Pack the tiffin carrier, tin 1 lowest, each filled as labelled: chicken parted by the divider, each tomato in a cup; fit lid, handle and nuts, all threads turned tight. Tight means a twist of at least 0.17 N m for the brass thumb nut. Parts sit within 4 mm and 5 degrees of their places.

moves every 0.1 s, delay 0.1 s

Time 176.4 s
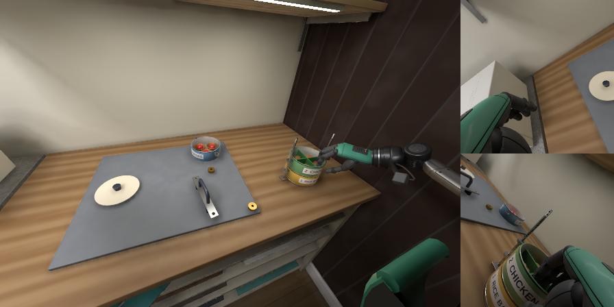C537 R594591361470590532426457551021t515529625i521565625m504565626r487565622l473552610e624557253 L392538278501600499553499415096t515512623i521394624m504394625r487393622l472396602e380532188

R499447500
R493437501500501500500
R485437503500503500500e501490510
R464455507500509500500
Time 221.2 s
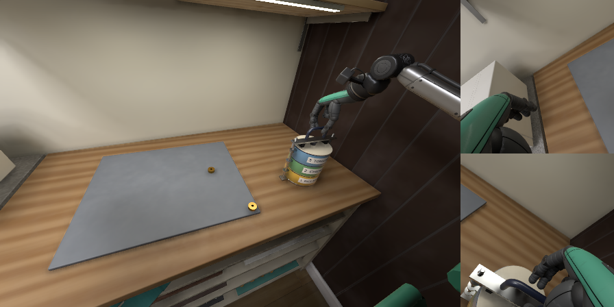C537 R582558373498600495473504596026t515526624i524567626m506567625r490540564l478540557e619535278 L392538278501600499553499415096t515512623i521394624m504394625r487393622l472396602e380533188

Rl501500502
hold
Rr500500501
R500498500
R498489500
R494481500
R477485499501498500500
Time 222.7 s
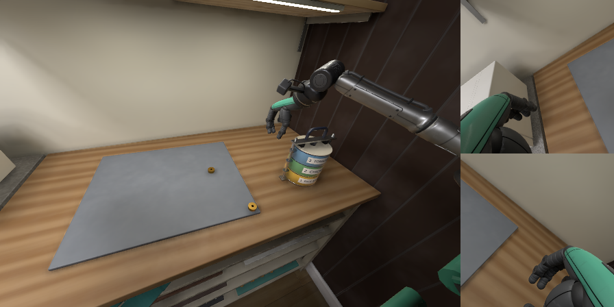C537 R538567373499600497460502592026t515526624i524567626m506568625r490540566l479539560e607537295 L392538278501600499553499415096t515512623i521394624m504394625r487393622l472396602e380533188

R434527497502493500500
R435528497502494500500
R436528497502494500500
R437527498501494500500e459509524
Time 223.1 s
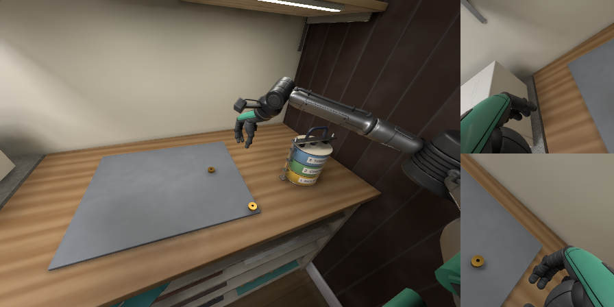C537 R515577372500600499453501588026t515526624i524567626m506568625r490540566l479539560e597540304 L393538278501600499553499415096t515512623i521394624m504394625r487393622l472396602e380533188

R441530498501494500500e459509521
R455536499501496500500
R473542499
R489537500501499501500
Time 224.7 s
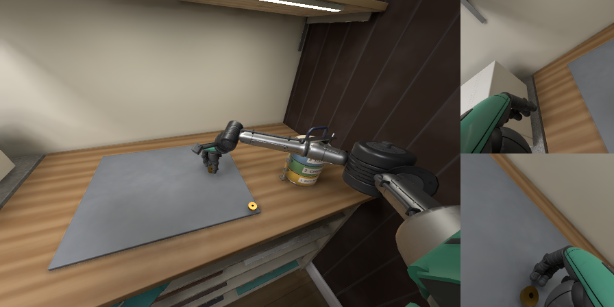C537 R489606371500600501446500584036t515521624i524572626m506573625r490540566l479539560e578551312 L393538278501600499553499415096t515512623i521394624m504394625r487393622l472396602e380533188

R500505500
hold
hold
hold
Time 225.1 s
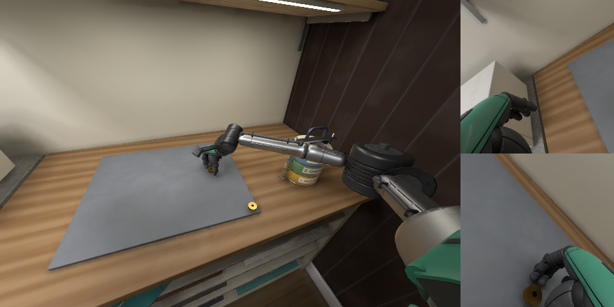C537 R489608372500600501446500584037t515521624i524572626m506573625r490540566l479539560e578552312 L393538278501600499553499415096t515512623i521394624m504394625r487393622l472396602e380533188

Rt500506500i500494500m500495500
hold
Ri500494500m500495500
Rt500504500i500494500m500495500
Rt500504500i500494500m500495500
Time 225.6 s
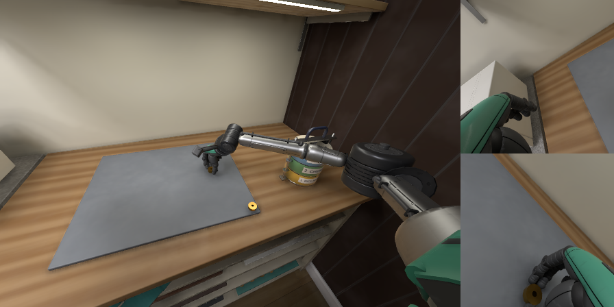C537 R489608372500600501446500584025t515527624i524566626m506567625r490540566l479539560e578552312 L393538278501600499553499415096t515512623i521394624m504394625r487393622l472396602e380533188

Rt500499500i500496500m500495500
Rt500499500i500499499m500495500
Rm500495500
Rm500497500
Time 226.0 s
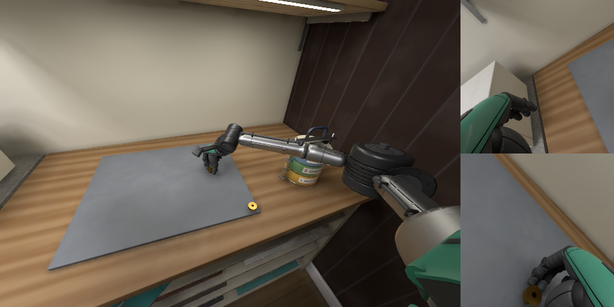C537 R489608372500600501446500584023t515525625i524563625m507562626r490540566l479539560e578552312 L393538278501600499553499415096t515512623i521394624m504394625r487393622l472396602e380533188

Rt501508498i499495499m500499499r500500499
Rt501514497i499492499m500497498r500500497l500500497
Rt501518496i499491498m499494497
Rt501514497i499493498m499495498r500500497
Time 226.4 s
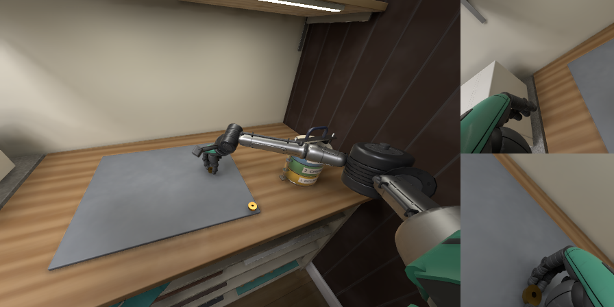C537 R489608372500600501446500584020t514527624i524562626m507562625r490540564l479540558e578552312 L393538278501600499553499415096t515512623i521394624m504394625r487393622l472396602e380533188

Rt502510498r500500497l501501498
Rm500496498r500500497l501501498
Rr500500497l501501498
Rt502511497r500500497l500500498
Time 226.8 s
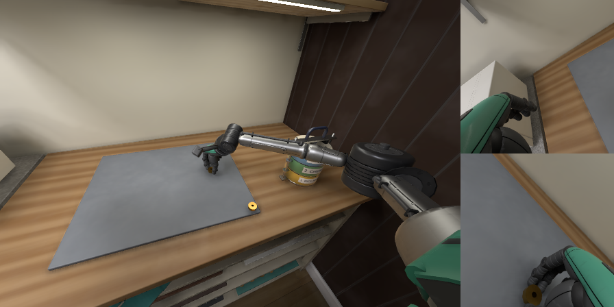C537 R489608372500600501446500584020t514527625i524562626m506561625r490540561l479540555e578552312 L393538278501600499553499415096t515512623i521394624m504394625r487393622l472396602e380533188

R500498500
R500488499r500501497l500500498
R502476499e504488501
R510461499500498500500e512482498
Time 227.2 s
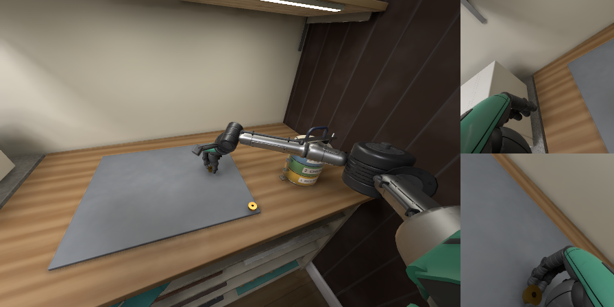C537 R489605371500600501446500584020t514527624i524562626m506561625r490541558l479540553e578551312 L393538278501600499553499415096t515512623i521394624m504394625r487393622l472396602e380533188

R522452499500495500500r499501499l500501499e521480494
R540453498500490500500e535481486
R557462497500487500500t502513497i499492498m500496498l500501499
R566467498499485500500t502515496m500495498r500501499
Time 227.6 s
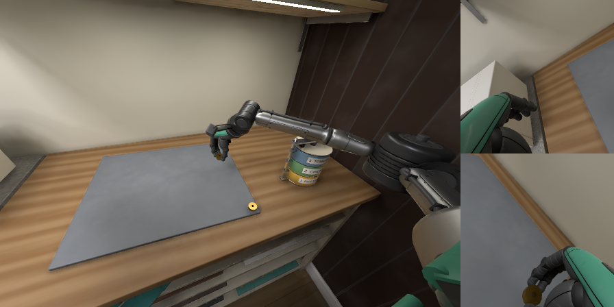C537 R500589371501600501438499579020t514527624i524562626m506561625r490542557l478541552e586544310 L393538278501600499553499415096t515512623i521394624m504394625r487393622l472396602e380533188

R568467498499484500500i498491497
R568468497499483500500r500501499
R568469497500484500500
R568469497499484500500
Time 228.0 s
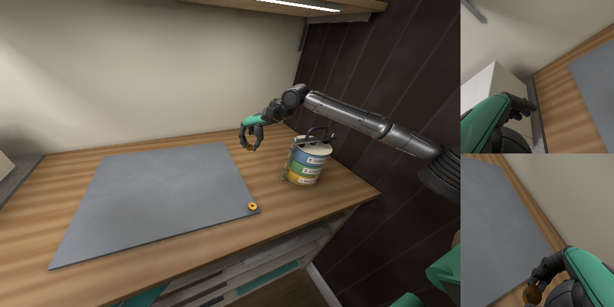C537 R527576370500600501423499563020t514527624i524562626m506561625r490543556l478542551e604540298 L392538278501600499553499415096t515512623i521394624m504394625r487393622l472396602e380533188

R567469497499484500500
R562471497499485500500
R555474498500487500500
R542480499500490500500
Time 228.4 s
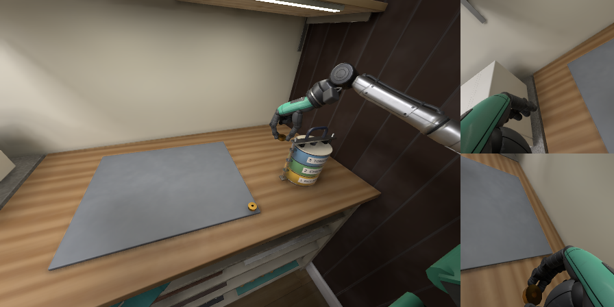C537 R552564368500600501411499546020t514527624i524562626m506561625r490543556l478542551e612537289 L392538278501600499553499415096t515512623i521394624m504394625r487393622l472396602e380533188

R529486499499493499500
R515493500499496499500
hold
R500500500t502510498i499493498m500497499
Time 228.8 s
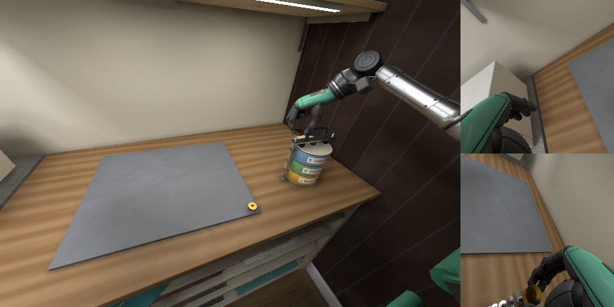C537 R563559368500600501408499538020t514527624i524562626m506561625r490543556l478542551e614536287 L392538278501600499553499415096t515512623i521394624m504394625r487393622l472396602e380533188

hold
hold
R500503500
R499506500
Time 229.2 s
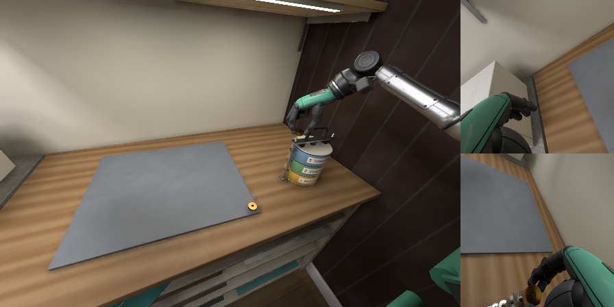C537 R562559368500600501408500538020t514527624i524562626m507561625r490543556l478542551e614536287 L393538278501600499553499415096t515512623i521394624m504394625r487393622l472396602e380533188

R499508500
R499508500
R500509500
R500508500
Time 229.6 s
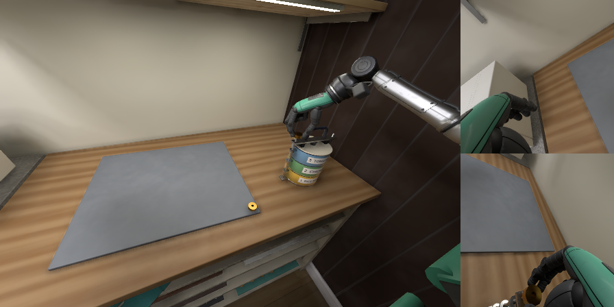C537 R562562368500600501408500538020t514527624i524562626m507561625r490543556l478542551e614537287 L393538278501600499553499415096t515512623i521394624m504394625r487393622l472396602e380533188

R501505500
hold
hold
hold
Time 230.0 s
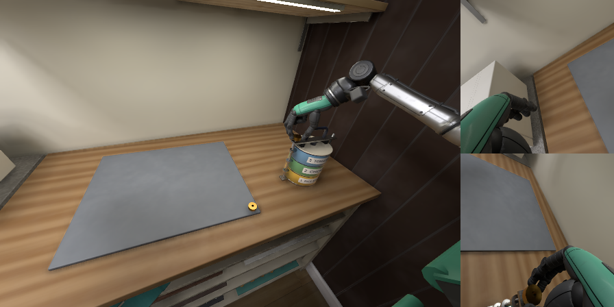C537 R562564368500600501408500538020t514527624i524562626m507562625r490543556l478542551e614537286 L393538278501600499553499415096t515512623i521394624m504394625r487393622l472396602e380533188

R501500499500506500500
R501499499500514500500
R501499499500530500500
R501499499500545500500t503512497i499491497m499496498
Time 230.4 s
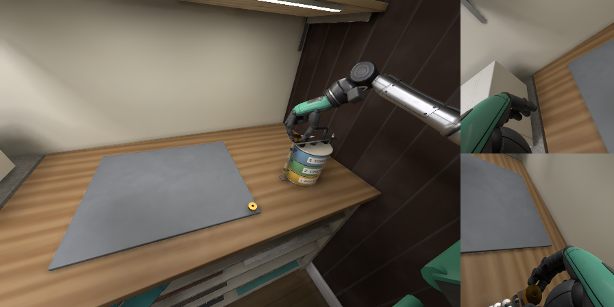C537 R562564368500600501413500549020t514527624i524562626m507562625r490543556l478542551e615537285 L393538278501600499553499415096t515512623i521394624m504394625r487393622l472396602e380533188

R501499499500554500500t503513497m499495498
R501499499500556500500t503514497i498490497m499494498
R500499499501556500500i498489497m500494498
R500499500501557500500
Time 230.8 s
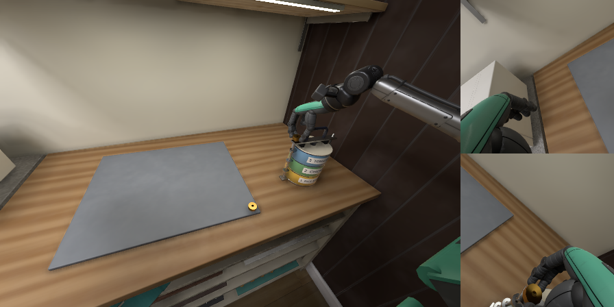C537 R563564368500600500476500597019t515528624i524563626m506562625r490543556l478542551e619536279 L392538278501600499553499415096t515512623i521394624m504394625r487393622l472396602e380533188

R500500500501557500500i498488496e487502525
R500500500500555500500
R500498499500546499500
R500498499500536499500
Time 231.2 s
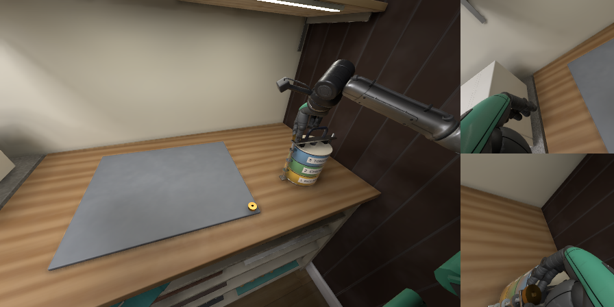C537 R563564368499600500540500591019t514527625i524562626m506561625r490543556l478542551e614537286 L393538278501600499553499415096t515512623i521394624m504394625r487393622l472396602e380533188

R500498499500521499500
hold
hold
R500499499500500500500
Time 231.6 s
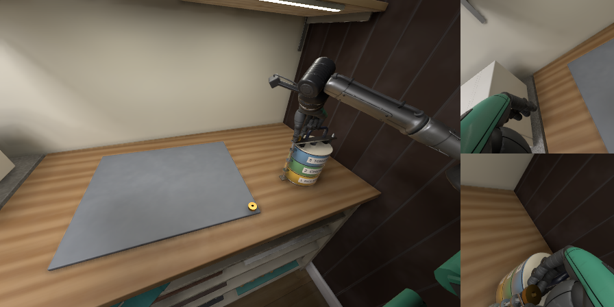C537 R563564368500600500562500579019t514527625i524562626m506561625r490543556l478542551e609537293 L393538278501600499553499415096t515512623i521394624m504394625r487393622l472396602e380533188

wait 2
R500499500500498500500t501507498i499495498m500498499
R500499500500495500500t500499500i500499500m500499500
R500499499500490500500i500501500m500501500
R500499499500483500500t500499500i500502500m500502500
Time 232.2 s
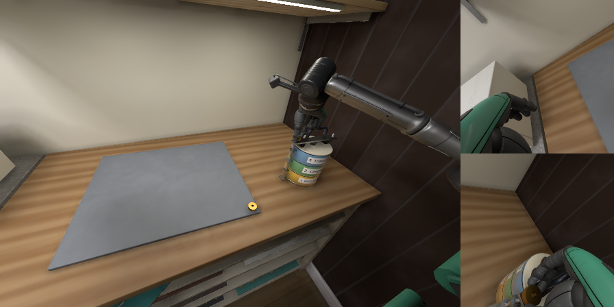C537 R563564368500600500560500580021t514526625i524562625m506562625r490543556l478542551e609537292 L393538278501600499553499415096t515512623i521394624m504394625r487393622l472396602e380533188

R499499499500468500500t500498500i500502500m500503500
R499499500500454500500t500497500i500502500m500503500
R500499499500446500500i500505500m500507500r500500503l500498502
R500499499500444501500t500499500r500499504l501498503
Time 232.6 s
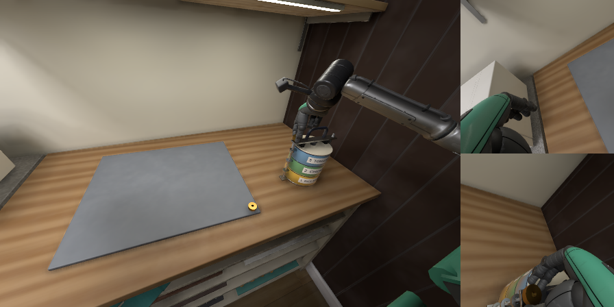C537 R563564368501600500524500597026t514524625i524566626m506564625r490543556l478542551e615537285 L393538278501600499553499415096t515512623i521394624m504394625r487393622l472396602e380533188

R500500500500443501500t500501500m500504500r500498507l501498505
R500500501501443501500l500500504
R500500501501443501500m500499500r500500504l500500503
R500500500500444501500r500500502
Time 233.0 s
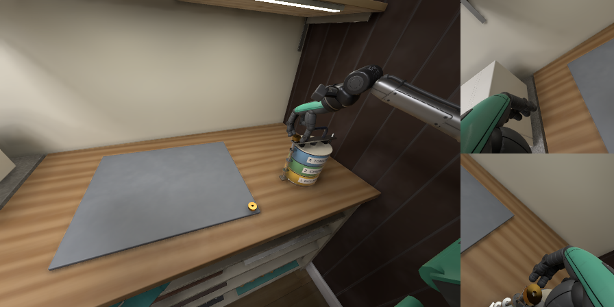C537 R563564368501600500449500586031t514524625i524570626m506570626r490541562l479539556e619536279 L392538278501600499553499415096t515512623i521394624m504394625r487393622l472396602e380533188

R500499500500444501500r500500502l500500502e483502529
R500500500500445500500
R499499500500453500500r500500502
R499501499500464500500r500499501l501500501
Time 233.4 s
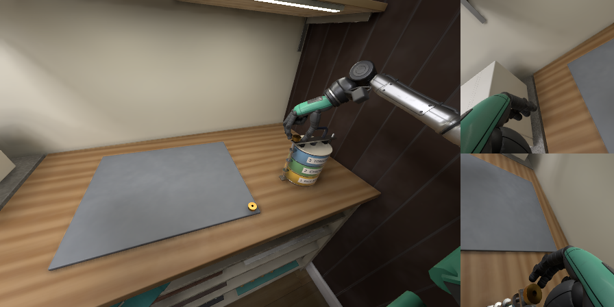C537 R562564368500600501404500527031t515524625i524570626m506569625r490541565l478540558e613537288 L392538278501600499553499415096t515512623i521394624m504394625r487393622l472396602e380533188

R500500499500479500500
hold
Rl500499501
hold
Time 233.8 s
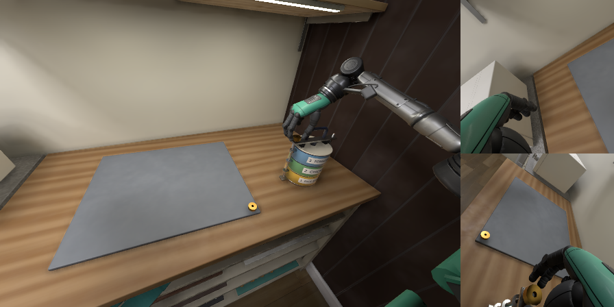C537 R562565367499600501400499493030t515524625i524570626m506569625r490540566l479540559e606538296 L392538278501600499553499415096t515512623i521394624m504394625r487393622l472396602e380533188

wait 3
R500500500
hold
hold
R501500500500502500500t500507500i499493500m500495500
R501500500500505500500
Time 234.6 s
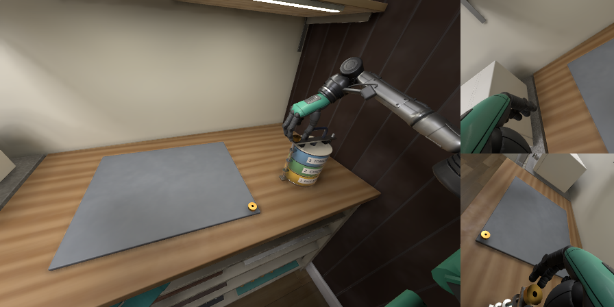C537 R562565367499600501400499493030t515524625i524570626m506569625r490540566l478539560e606538296 L392538278501600499553499415096t515512623i521394624m504394625r487393622l472396602e380533188

R501500499500511500500t500507500i500493500m500494500
R500500499500518500500t501503499i500498499m500499499
R500500500500533500500t501507498i500497499m500497499l500500499
R500500500500546500500t502511497i499495498m500495498r500500498l501500498
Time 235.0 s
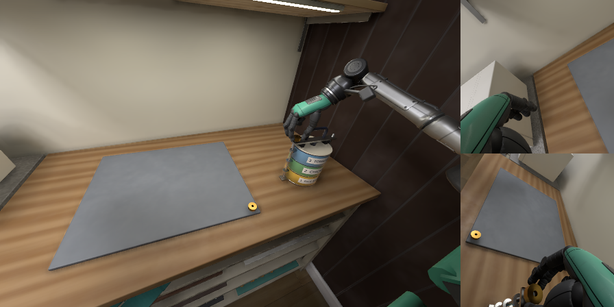C537 R562565368500600500402500520022t514528625i524564626m506565625r490540566l478539560e611538290 L392538278501600499553499415096t515512623i521394624m504394625r487393622l472396602e380533188

R501499500500554500500t502514496i499494498m500494498r500500497l501501497
R501499500501556500500i499493498r500500497
R500499500501556500500r500500497l501500497
R500499500501556501500r500500497l501500498
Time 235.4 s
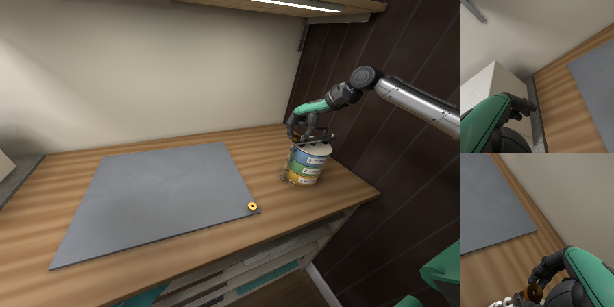C537 R563565368501600501434500575020t515530624i524564625m507565625r490540563l479540557e618536281 L392538278501600499553499415096t515512623i521394624m504394625r487393622l472396602e380533188

R501499501500556501500r500500497l500500498
R501499501500557501500r500500497l500500498
R501499501500557500500
R501499501500555500500r500501497l500501498e480503532
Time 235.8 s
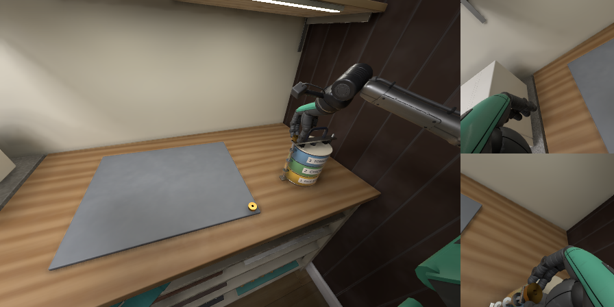C537 R563565368500600500505500600020t515529624i524564625m507565625r490540560l479539554e618536280 L392538278501600499553499415096t515512623i521394624m504394625r487393622l472396602e380533188

R502499501500547500500
R502499501500536499500
R502499500500521499500r500501499l500501498
R502499500
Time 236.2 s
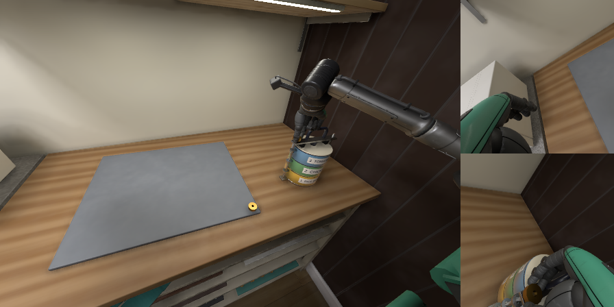C537 R563565367500600500561500579020t515529625i524563625m507564625r490541557l478541552e610538292 L393538278501600499553499415096t515512623i521394624m504394625r487393622l472396602e380533188

hold
Ri499495499r499501499l500501500
hold
R502499500500499500500t500507498i499497499m500498499r500501500
R502499500500497500500t499500500i500500499m500499500r501499501l500499500
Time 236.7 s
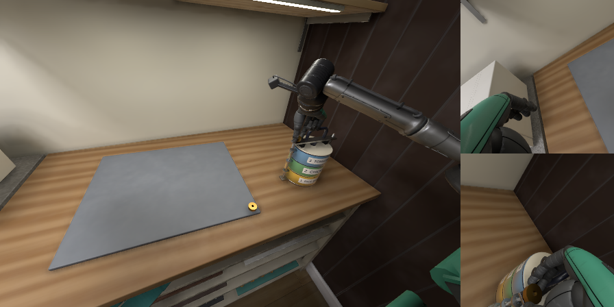C537 R563565367500600500562499578020t515529625i524563626m507564625r490542556l478542551e609538293 L393538278501600499553499415096t515512623i521394624m504394625r487393622l472396602e380533188

R502499500500492500500t500499500i500501500m500501500
R502499500500487501500t500499500i500502500m500502500r500499500
R501500500499475501500t500499500i500502500m500503500
R500500500499460500500t499498500i500503500m500504500
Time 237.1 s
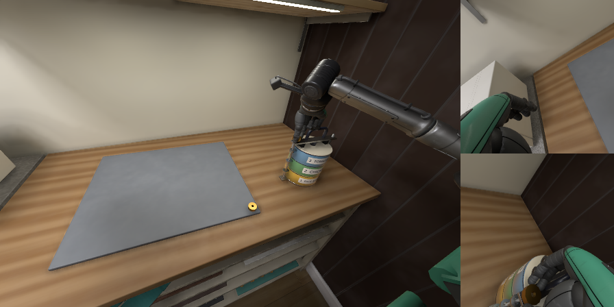C537 R563565368500600501552499585025t516525625i524565625m507566625r491541557l478541551e611538291 L392538278501600499553499415096t515512623i521394624m504394625r487393622l472396602e380533188

R500500500499448500500t499497499i500504500
R500500499500443500500i500503500m500502500
R500500500500442501500t500499500i500502500r500500502l500500502
R500499500501442501500t500501500r500501505l501499503
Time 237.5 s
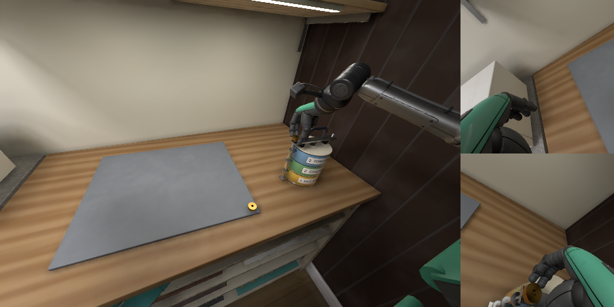C537 R563565368502600500477501597031t515523624i524569625m507569625r490541557l478541551e618536279 L392538278501600499553499415096t515512623i521394624m504394625r487393622l472396602e380533188

R500499501500442502500i499501500r500499505l501499506
R500499501500443502500l501499505
R500499501500443502500r500500502
R499499500501443501500r500500502l500500502e480502532
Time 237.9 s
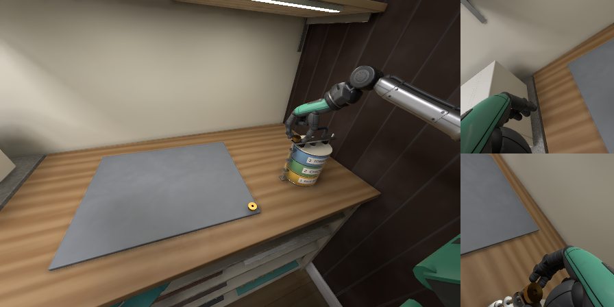C537 R563565368501600500420501561031t515524624i524570625m507569625r491540562l479540557e618536281 L392538278501600499553499415096t515512623i521394624m504394625r487393622l472396602e380533188

R499499500501448501500l500500502
R499498500501458501500r500500502
R500500500500472500500r500500502
R500500500500487500500
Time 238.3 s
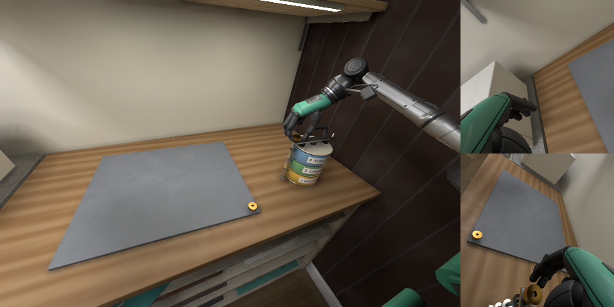C537 R562564367499600501400499500031t515524624i523570625m507569625r491540564l479540559e609537293 L393538278501600499553499415096t515512623i521394624m504394625r487393622l472396602e380533188

hold
hold
hold
R500500500500502500500t500503500i500497500m500497500
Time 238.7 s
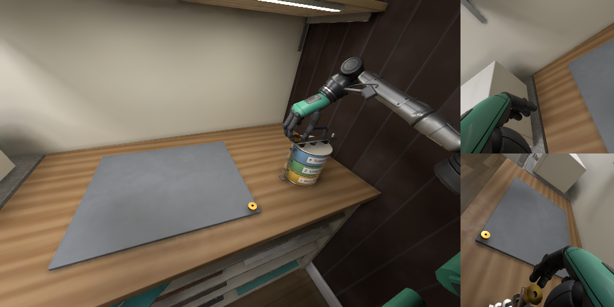C537 R562565367499600501400499493031t515524624i523570625m507569625r491540565l479540559e606537296 L393538278501600499553499415096t515512623i521394624m504394625r487393622l472396602e380533188

R501500500500505500500t500505500i500495500m500495500
R501500499500511500500m500495500
R500500500500519500500t500504500i500495500m500495500
R500500500500533499500t499500500i500499500m499499500
